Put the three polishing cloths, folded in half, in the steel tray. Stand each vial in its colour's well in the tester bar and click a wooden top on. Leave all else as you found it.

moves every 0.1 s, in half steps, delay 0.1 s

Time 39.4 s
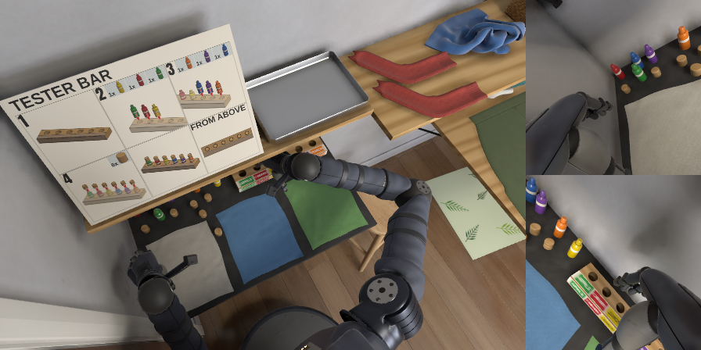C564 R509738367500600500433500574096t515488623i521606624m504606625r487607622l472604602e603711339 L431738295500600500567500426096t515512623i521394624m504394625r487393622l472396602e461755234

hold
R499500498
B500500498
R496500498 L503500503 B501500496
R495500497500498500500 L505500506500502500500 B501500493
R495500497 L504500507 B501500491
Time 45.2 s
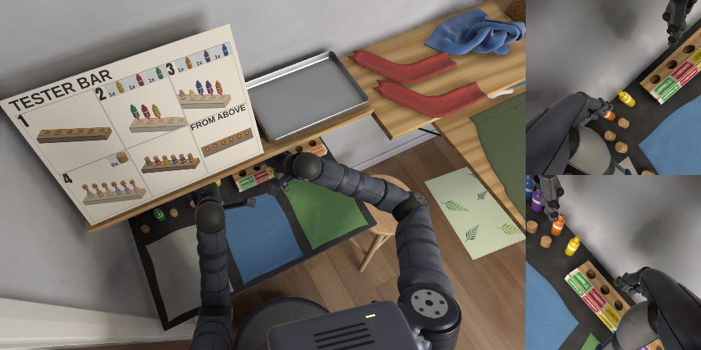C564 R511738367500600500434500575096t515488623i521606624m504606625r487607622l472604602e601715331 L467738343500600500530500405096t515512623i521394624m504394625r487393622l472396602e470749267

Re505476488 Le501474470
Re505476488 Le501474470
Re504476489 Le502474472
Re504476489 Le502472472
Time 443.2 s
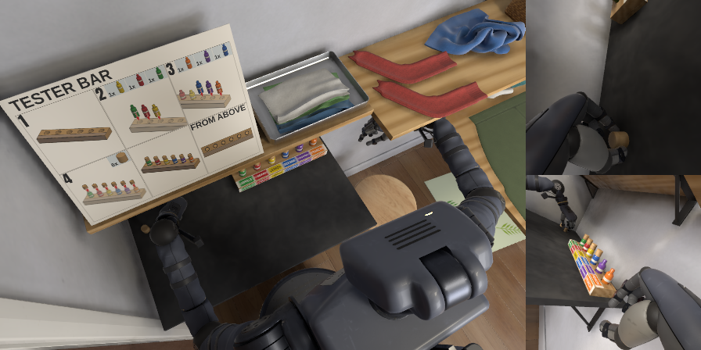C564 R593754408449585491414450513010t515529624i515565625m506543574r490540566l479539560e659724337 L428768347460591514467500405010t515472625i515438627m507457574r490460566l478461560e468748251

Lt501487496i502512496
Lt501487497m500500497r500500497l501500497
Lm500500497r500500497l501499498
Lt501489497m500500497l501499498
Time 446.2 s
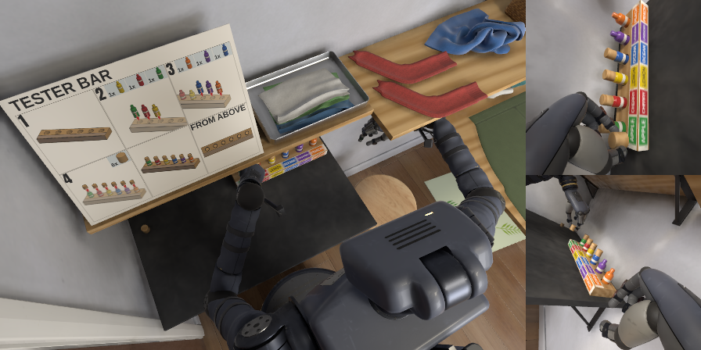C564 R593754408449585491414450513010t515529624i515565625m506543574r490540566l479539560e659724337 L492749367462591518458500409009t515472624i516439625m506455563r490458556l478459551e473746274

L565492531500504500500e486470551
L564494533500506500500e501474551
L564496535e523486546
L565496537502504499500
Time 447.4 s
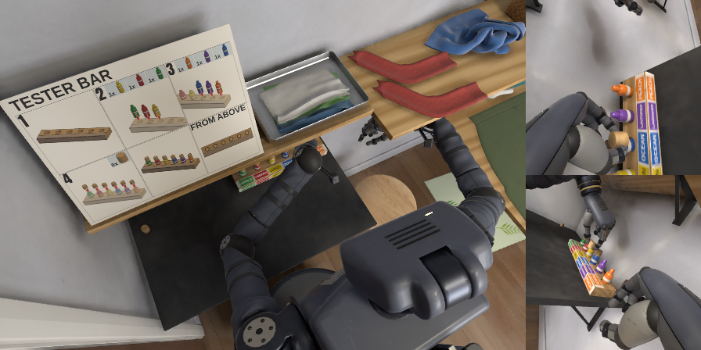C564 R593754408449585491414450513010t515529624i515565625m506543574r490540566l479539560e659724337 L533747393463591520451500413009t516471624i515439626m506455563r490457556l478459551e485729307

L518500556e502442543
L505502550e498448535
L498502538e495458525
L495500522e496472514
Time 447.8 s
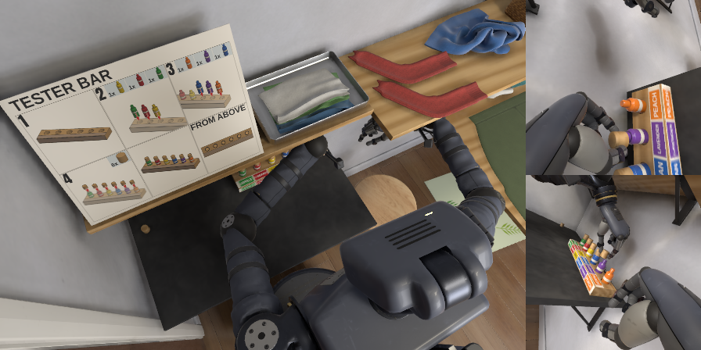C564 R593754408449585491414450514010t515529624i515565625m506543574r490540566l479539560e659724337 L536747405463591520450500413009t516471624i515439626m506455563r490457556l478459551e486714318

hold
hold
hold
L498500501
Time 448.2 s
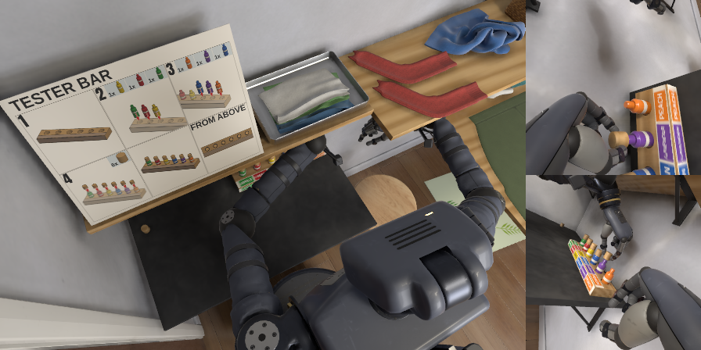C564 R593754408449585491414450513010t515529624i515565625m506543574r490540566l479539560e659724337 L536747406464591521450500413009t516471624i515439626m506455563r490457556l478459551e486712319

hold
hold
L500502500e497494503
L500504500e493490504
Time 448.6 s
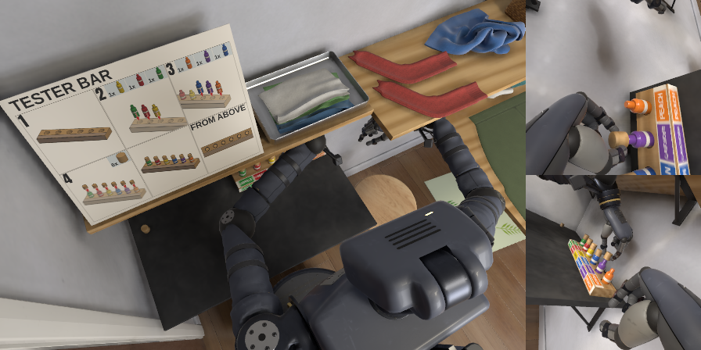C564 R593754408449585491414450513010t515529624i515565625m506543574r490540566l479539560e659724337 L536747407464591521450500413009t516471624i515439626m506455563r490457556l478459551e485712319

L497506500e493490504
L499508498e493490504
L500508500e494490502
L500510500e495492504
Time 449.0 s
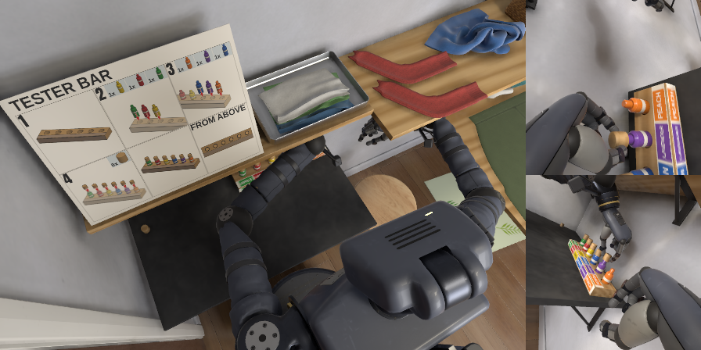C564 R593754408449585491414450513010t515529624i515565625m506543574r490540566l479539560e659724337 L535749407464591521450500413009t516471624i515439626m506455563r490457556l478459551e484710319

L500508500e495492504
Le495490504
L500500500
hold
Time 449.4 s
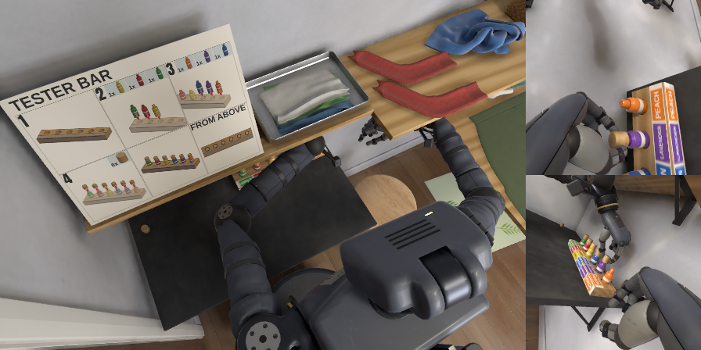C564 R593754408449585491414450513010t515529624i515565625m506543574r490540566l479539560e659724337 L535750407464591521450500413009t516471624i515439626m506455563r490457556l478459551e483708320

hold
Lt500489497i502512496
Lt500487496i502515495
Lt501480494i504521492
L500502500e495488504
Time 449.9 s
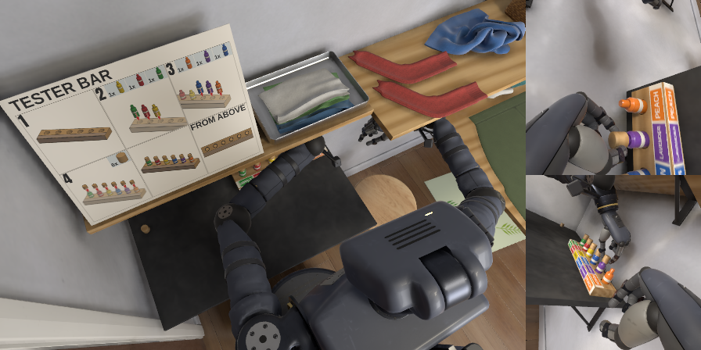C564 R593754408449585491414450513010t515529624i515565625m506543574r490540566l479539560e659724337 L536750407464591521450500413009t515471624i515439626m506455563r490457556l478459551e483708320

L500506500t502479493i504522491e494484505
L497506500e497488505
L499504498e495488504
L499506498e495488504
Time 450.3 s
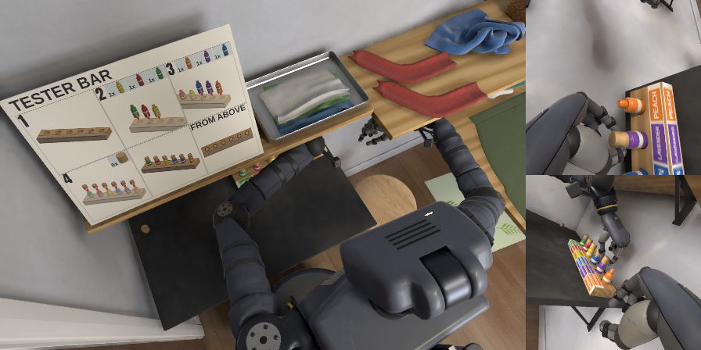C564 R593754408449585491414450513010t515529624i515565625m506543574r490540566l479539560e659724337 L536751407464591521450500413008t514470624i518439626m506455563r490457556l478459551e482705321

L497508500t505479493e497492503
L497510500e497492503
L497510500
L497512500
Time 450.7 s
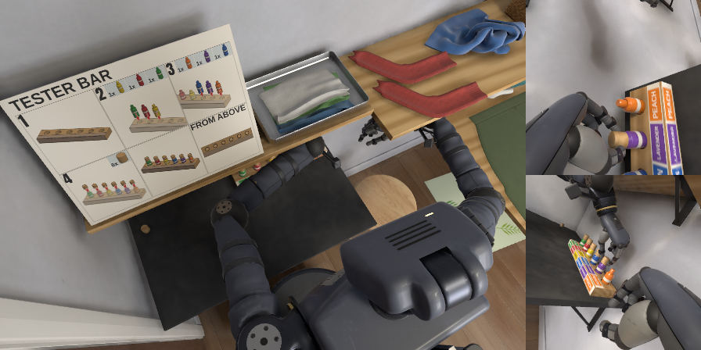C564 R593754408449585491414450513010t515529624i515565625m506543574r490540566l479539560e659724337 L536752407464591521450501413008t514470624i518440626m506455563r490457556l478459551e481703322

L497514500
L497514500t506479493
L497514500
L497514500
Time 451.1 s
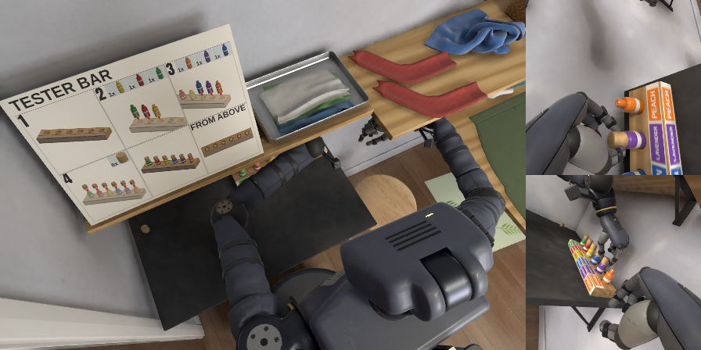C564 R593754408449585491414450513010t515529624i515565625m506543574r490540566l479539560e659724337 L536752407464591522450501413008t514471624i518440626m506455563r490457556l478459551e481703322

Lt507479493
hold
hold
hold
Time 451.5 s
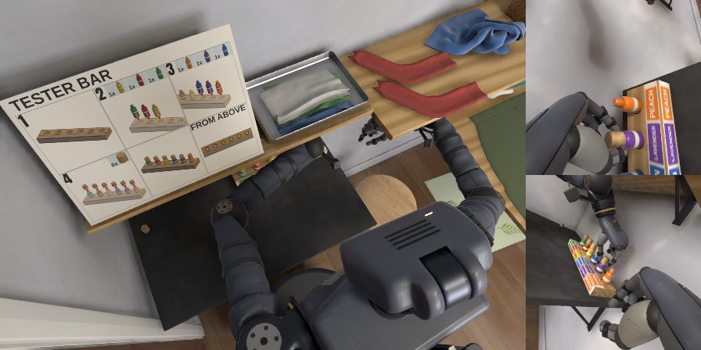C564 R593754408449585491414450513010t515529624i515565625m506543574r490540566l479539560e659724337 L536754407464591521450500413008t517471624i518440625m506455563r490457556l478459551e481703322

hold
hold
hold
L499502498t502487497i499513496m500499499r500499499l500499500
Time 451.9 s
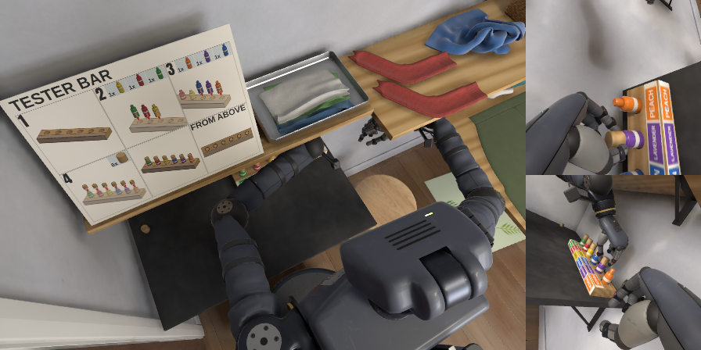C564 R593754408449585491414450513010t515529624i515565625m506543574r490540566l479539560e659724337 L535754407464591521450500413007t518470624i518441625m506455563r490457556l478459551e481703322

L499500498
L498498501
L498498501
L500496500
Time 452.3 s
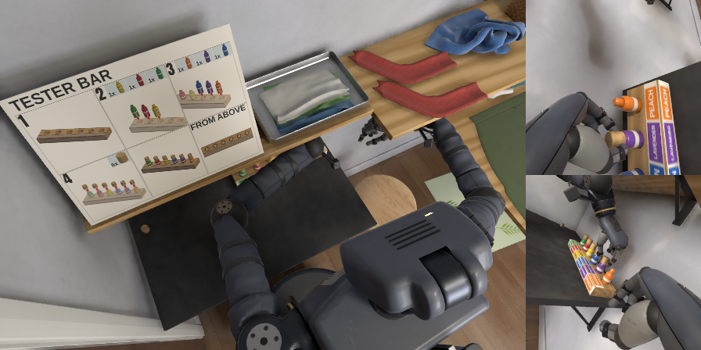C564 R593754408449585491414450513010t515529624i515565625m506543574r490540566l479539560e659724337 L535753407464591521450500413008t518470624i515440626m506454562r490456556l478458551e481703322

hold
L500496500
Lt500485496
hold
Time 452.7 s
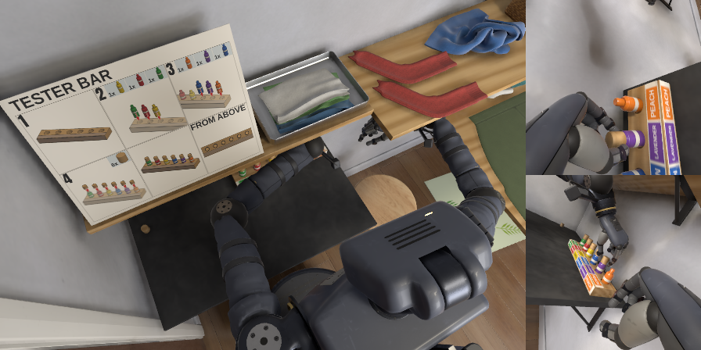C564 R593754408449585491414450513010t515529624i515565625m506543574r490540566l479539560e659724337 L535753407464591521450500413009t519471625i515439626m506454562r490456556l478458551e481703322

hold
L500500500
L500502500
L500504500t499486496
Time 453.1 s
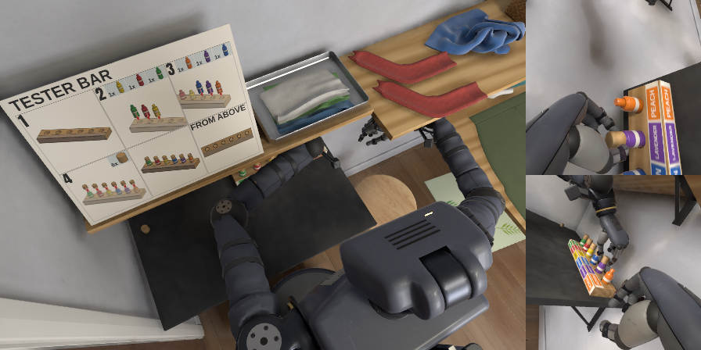C564 R593754408449585491414450513010t515529624i515565625m506543574r490540566l479539560e659724337 L535753407464591521450500413009t518471625i515439626m506454562r490456556l478458551e481703322

hold
hold
hold
Lt500491498i502509497
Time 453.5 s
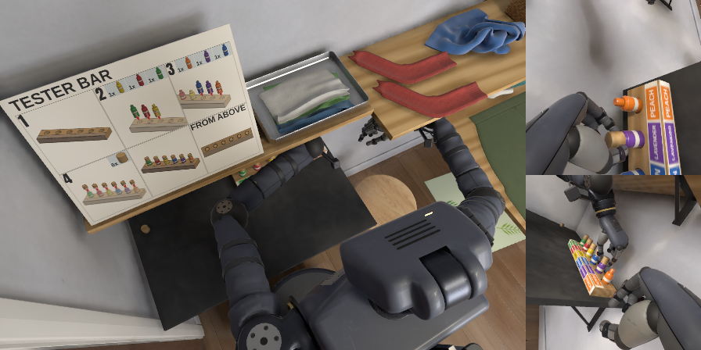C564 R593754408449585491414450513010t515529624i515565625m506543574r490540566l479539560e659724337 L535753407464591521450500413009t517471624i515439626m506454562r490456556l478458551e481703322

Lt500499500i500502500
Lt500501500i500499500
Lt500502500i499498500
Lt500503500i499497500
Lt500506499i500492499m500500502r500501501l500501501
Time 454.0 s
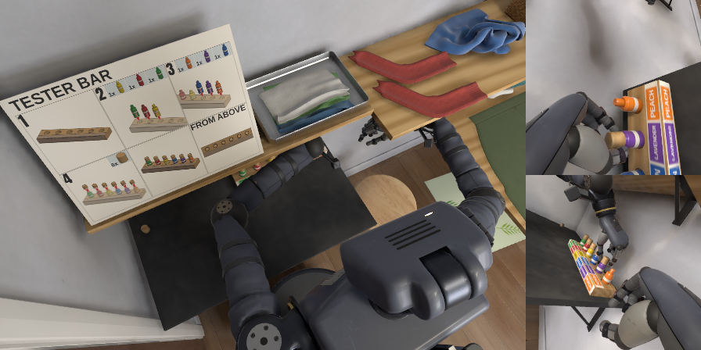C564 R593754408449585491414450513010t515529624i515565625m506543574r490540566l479539560e659724337 L535753407464591521450500413012t517473625i515437626m506454562r490456556l478458551e481703322

Lt499507499i500491499m500503504r500503503l501502503
Lt499503500m500501504r500501505l501502506
Lt499500500i500497500m500500506r500503505l501501503
Lm500500506r500501506l501502503
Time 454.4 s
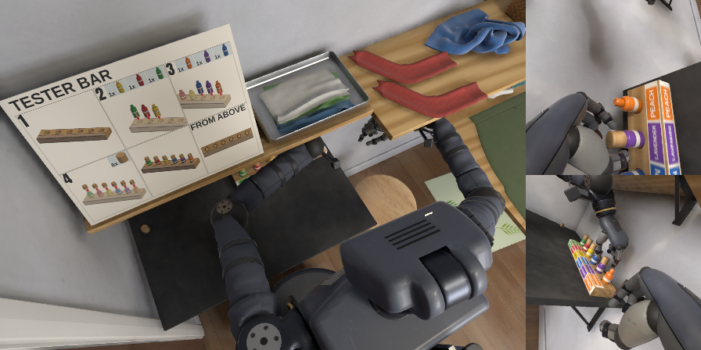C564 R593754408449585491414450513010t515529624i515565625m506543574r490540566l479539560e659724337 L535753407464591521450500413022t516479624i515428625m506456566r490459560l478460555e481703322

Lm500500506r500501505l501502503
Lt499500500i500501500m500501504r500499503
Lm500500502r500500502
Lm500500501r500500501l500499501
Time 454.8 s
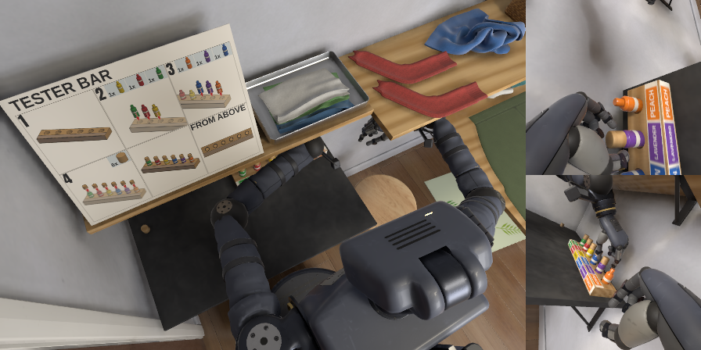C564 R593754408449585491414450513010t515529624i515565625m506543574r490540566l479539560e659724337 L535753407464591521450500413021t515478624i515427625m506457573r490460565l479462558e481703322

hold
Lm500500501l500499501
hold
L503496497
L514488491
L526480481
L535476470
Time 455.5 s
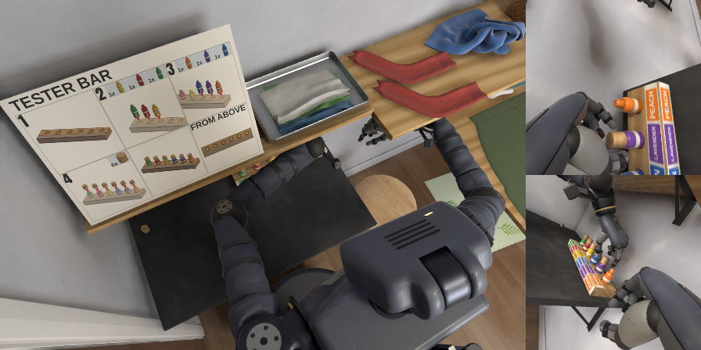C564 R593754408449585491414450513010t515529624i515565625m506543574r490540566l479539560e659724337 L537752405464591521450500413021t515479624i515428625m506457574r490460566l479461559e482703322

L535482460
L519494448
L503506438e471508488
L491512437500498500500
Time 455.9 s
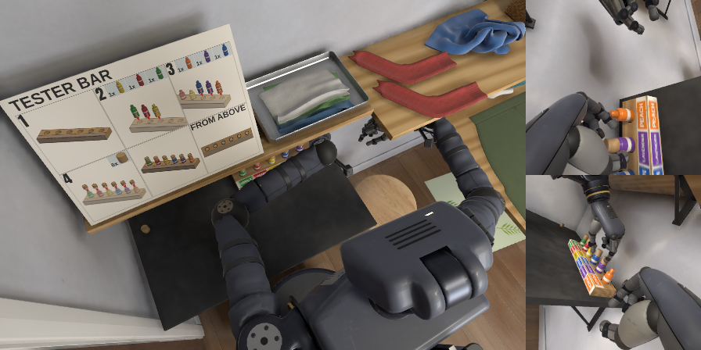C564 R593754408449585491415450514010t515529624i515565625m506543574r490540566l479539560e659724337 L543749395464591521450500413021t515479624i515428625m506457574r490460566l479461559e479704320

L483512439500494500500
L474514441497490500500
L468512443497488500500
L465512443498488501500
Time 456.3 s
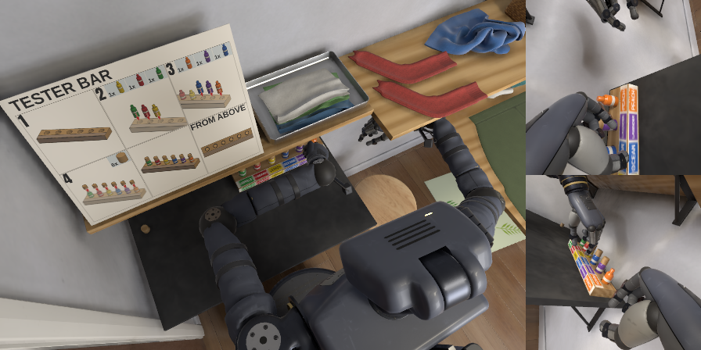C564 R593754408449585491415450513010t515529624i515565625m506543574r490540566l479539560e659724337 L539751383463591520454501411021t515479624i515428625m506457574r490460566l479461559e473707317

L464512444498488501500
L464514444498488501500e468510474
L464514444498488501500e468508474
L467512445498488501500e471512472
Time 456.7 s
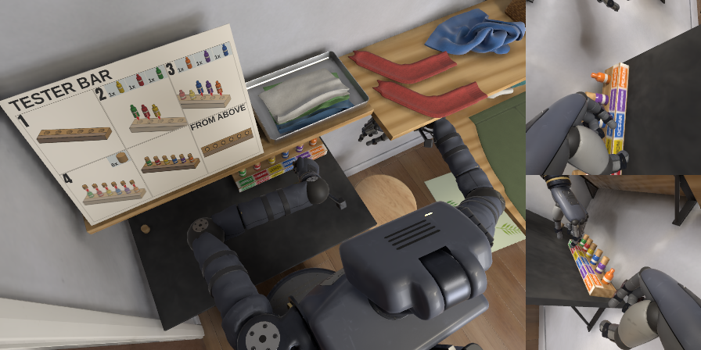C564 R593754408449585491414450513010t515529624i515565625m506543574r490540566l479539560e659724337 L531754371462591516462500407021t515479624i515428625m506457574r490460566l479461559e465711311

L467512445500486500500e473514471
L464512444500486500500
L465512446498488501500
L469512450498490501500
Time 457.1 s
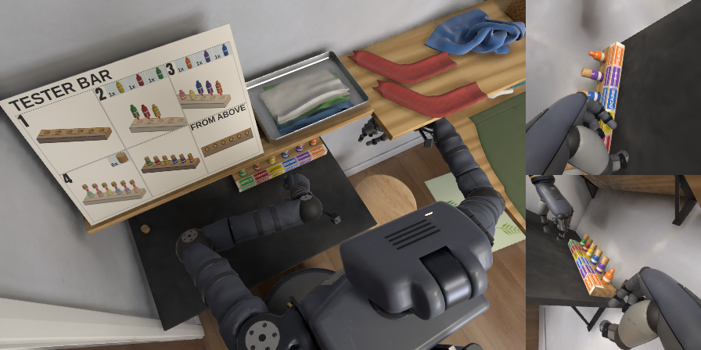C564 R593754408449585491414450513010t515529624i515565625m506543574r490540566l479539560e659724337 L522757357460591512473500404021t515479624i515428625m506457574r490460566l479461559e457714302

L473510458498490501500
L479506468498492501500
L488504479
L495502491500498500500
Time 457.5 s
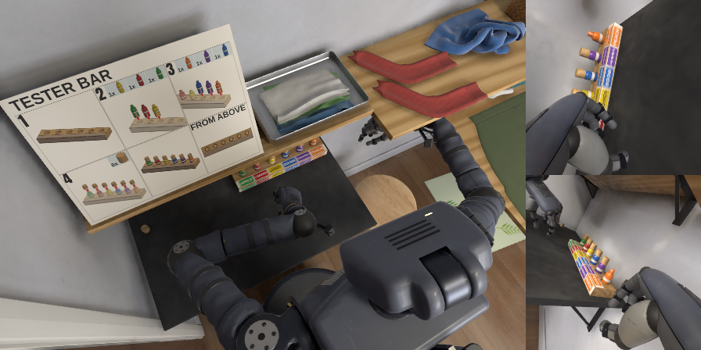C564 R593754408449585491414450513010t515529624i515565625m506543574r490540566l479539560e659724337 L517759348459591508479499402021t515479624i515428625m506457574r490460566l479461559e453716297

hold
hold
hold
hold
L501496504
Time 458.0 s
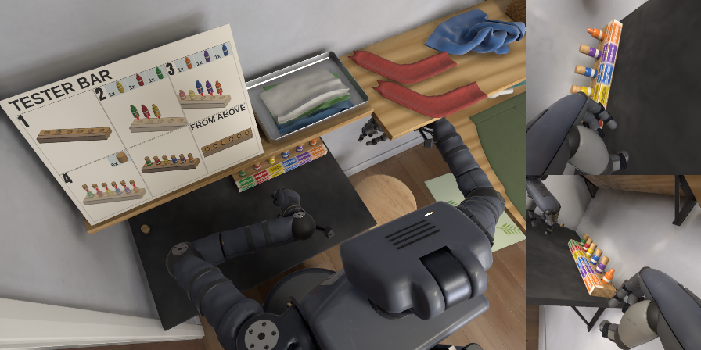C564 R593754408449585491414450513010t515529624i515565625m506543574r490540566l479539560e659724337 L517759347459591508479500402021t515479624i515428625m506457574r490460566l479461559e453716297

L502492509500500497500e502504499
L503488513502502496500e502512490
L501486517500502494500e504518486
L498480520502500493500e506522485
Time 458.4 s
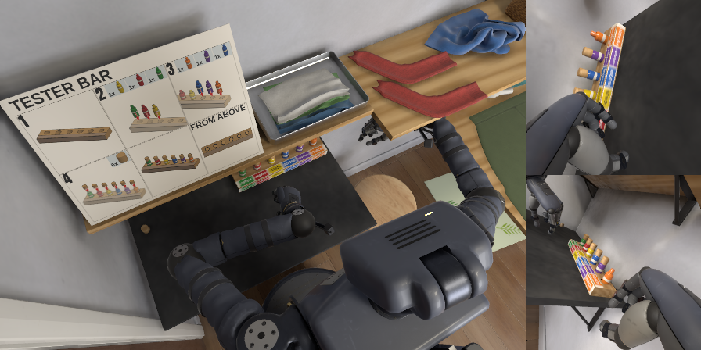C564 R593754408449585491414450513010t515529624i515565625m506543574r490540566l479539560e659724337 L517757350462592509478500402021t515479624i515428625m506457574r490460566l479461559e454718295

L494478524504500492500e507528481
L488474529504500492500e508530478
L480474532504500492500e509532474
L470474533504498492500e511534470
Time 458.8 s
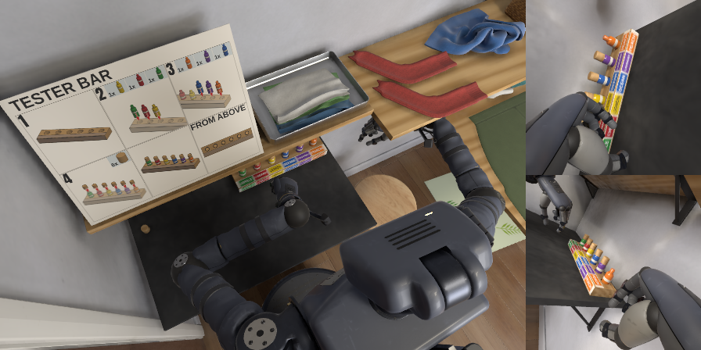C564 R593754408449585491414450513010t515529624i515565625m506543574r490540566l479539560e659724337 L515751357468594511479504402021t515479624i515428625m506457574r490460566l479461559e456725291

L458474530504496492500e510536465
L445476528504496492500e510538463
L431482527505496493500e512538458
L419486521505492496500e514536454
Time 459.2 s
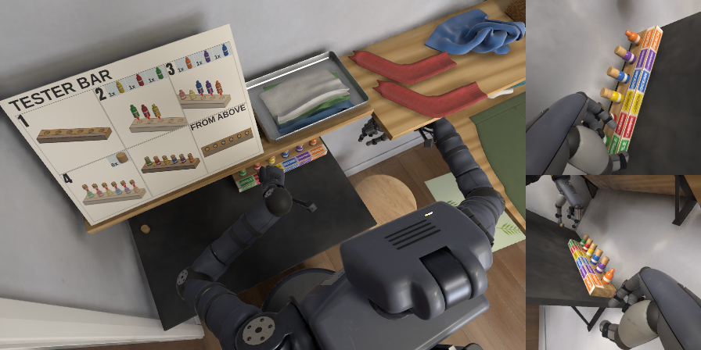C564 R593754408449585491414450513010t515529624i515565625m506543574r490540566l479539560e659724337 L503746363473596512482507402021t515479624i515428625m506457574r490460566l479461559e458733282

L407492513504490499500e514534452
L396500504504490499500e514534449
L387506493503488500500e516534447
L381512482501486504500e516530447
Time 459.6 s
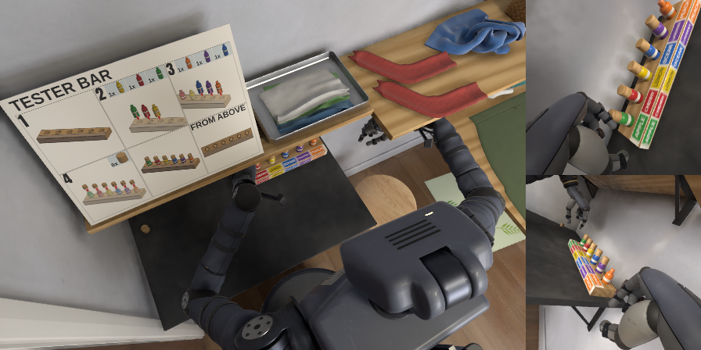C564 R593754408449585491414450513010t515529624i515565625m506543574r490540566l479539560e659724337 L480746365474596512490510401021t515479624i515428625m506457574r490460566l479461559e461741271

L379518471500486506500e516526447
L380522460498486507500e516522447
L382524450496486508500e517520449
L387526443495488509500e517516452
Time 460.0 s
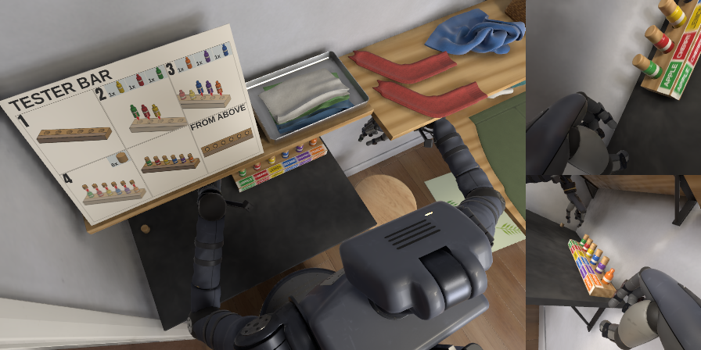C564 R593754408449585491414450513010t515529624i515565625m506543574r490540566l479539560e659724337 L453751356469595508500508400021t515479624i515428625m506457574r490460566l479461559e465746260

L396526438495488509500e514514454
L406524435495488509500e512510458
L418522436492488509500e513508463
L429520440494490508500e511506470
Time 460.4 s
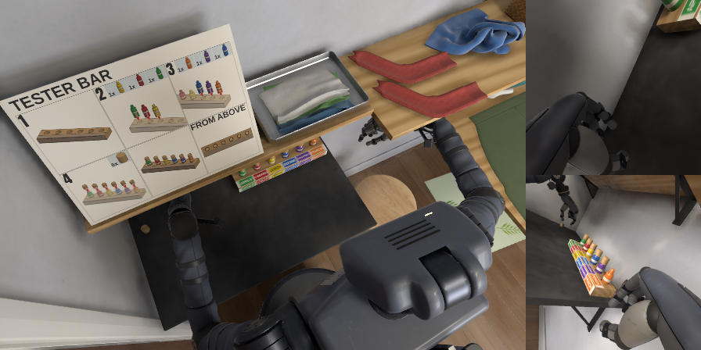C564 R593754408449585491414450513010t515529624i515565625m506543574r490540566l479539560e659724337 L431756342462593500509504400021t515479624i515428625m506457574r490460566l479461559e468748250

L442518447495492507500e508504472
L454512455494494505500e506502479
L467508467494496505500e505502488
L480506480497496503500e504502492
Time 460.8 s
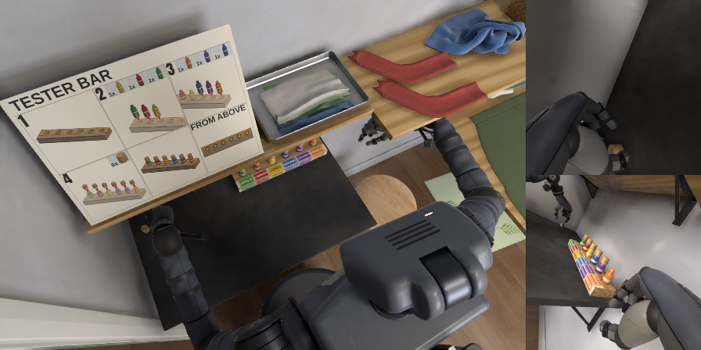C564 R593754408449585491414450513010t515529624i515565625m506543574r490540566l479539560e659724337 L420759331459591495513500401021t515479624i515428625m506457574r490460566l479461559e469749245

L492502491
hold
hold
L494502502
L485506504
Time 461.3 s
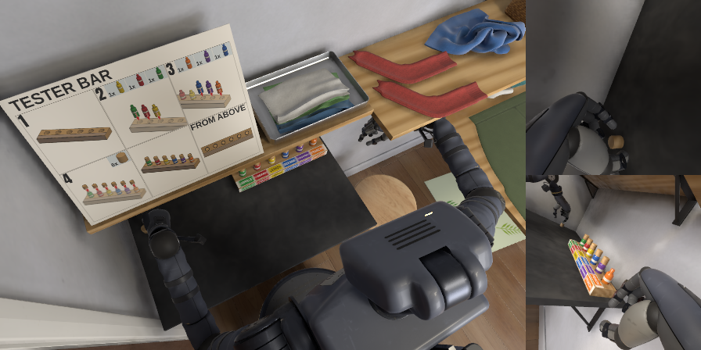C564 R593754408449585491414450513010t515529624i515565625m506543574r490540566l479539560e659724337 L419759330459591494514500401021t515479624i515428625m506457574r490460566l479461559e469749244

L477508506
L472510507
L472512507500500503500
L472512507
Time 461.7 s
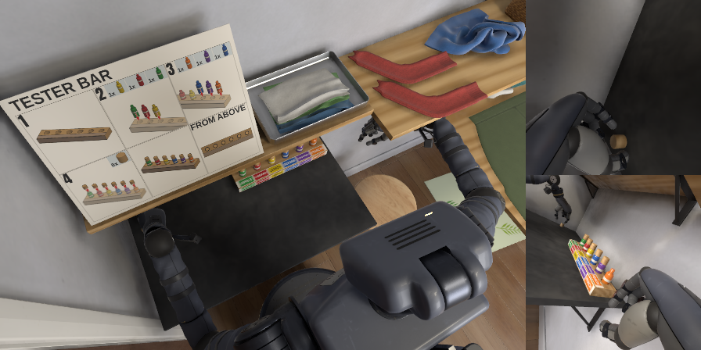C564 R593754408449585491414450513010t515529624i515565625m506543574r490540566l479539560e659724337 L414761332459591494514500401021t515479624i515428625m506457574r490460566l479461559e467748246

L472510507
L474510506
L480510504
L487506503
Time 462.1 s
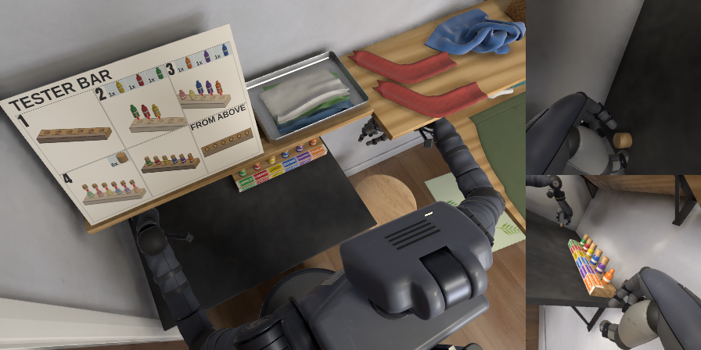C564 R593754408449585491414450513010t515529624i515565625m506543574r490540566l479539560e659724337 L409764333458590494514500401021t515479624i515428625m506457574r490460566l479461559e465747247

L494500502
L498500501
hold
hold
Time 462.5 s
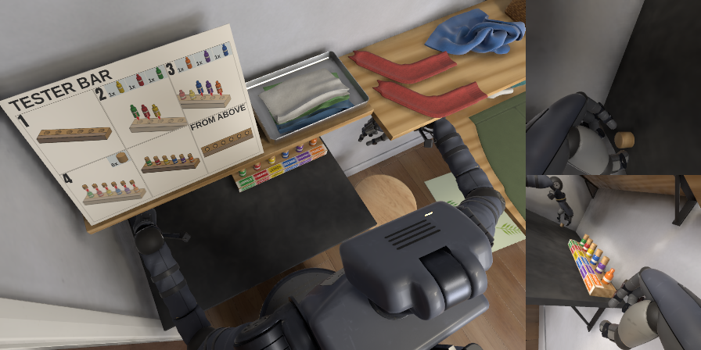C564 R593754408449585491414450513010t515529624i515565625m506543574r490540566l479539560e659724337 L407764334458590494514500401021t515479624i515428625m506457574r490460566l479461559e464746248

L500504500
L499508498
L499512498
L499512498
L499510498
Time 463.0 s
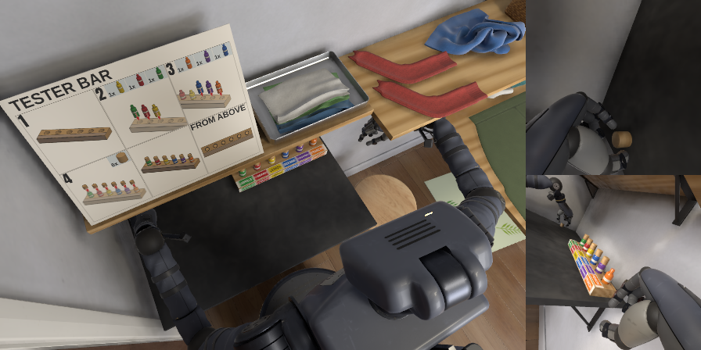C564 R593754408449585491414450513010t515529624i515565625m506543574r490540566l479539560e659724337 L406766334458590494514500401021t515479624i515428625m506457574r490460566l479461559e465747247

L498508501
L498504501
hold
hold
